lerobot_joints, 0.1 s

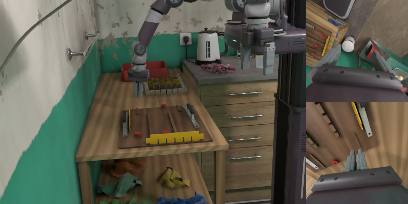R joints -7 71 13 65 -4 27 115, 556 -135 92, 8 -2 -100, 97 -24 8, 10. L joints 63 -2 37 116 0 29 -42, 187 434 317, -1 0 -100, -35 94 0, 94. Torso joints 922. Base. Camera 560 1507 571, -4 -95 -30, -100 6 -6
{"right_j1.pos": -6.9, "right_j2.pos": 70.6, "right_j3.pos": 13.4, "right_j4.pos": 65.1, "right_j5.pos": -4.2, "right_j6.pos": 26.5, "right_j7.pos": 114.7, "right_grip.pos": 11, "left_j1.pos": 62.8, "left_j2.pos": -1.6, "left_j3.pos": 37.2, "left_j4.pos": 116.0, "left_j5.pos": -0.3, "left_j6.pos": 28.6, "left_j7.pos": -42.0, "left_grip.pos": 100, "t1.pos": 922.3, "forward.pos": 0.0, "left.pos": 0.0, "turn_left.pos": 0.0}

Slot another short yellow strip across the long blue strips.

{"right_j1.pos": -11.0, "right_j2.pos": 77.2, "right_j3.pos": 8.7, "right_j4.pos": 55.9, "right_j5.pos": -2.5, "right_j6.pos": 33.1, "right_j7.pos": 108.7, "right_grip.pos": 11, "left_j1.pos": 62.8, "left_j2.pos": -1.6, "left_j3.pos": 37.2, "left_j4.pos": 116.0, "left_j5.pos": -0.3, "left_j6.pos": 28.6, "left_j7.pos": -42.1, "left_grip.pos": 100, "t1.pos": 922.3, "forward.pos": 0.0, "left.pos": 0.0, "turn_left.pos": 0.0}
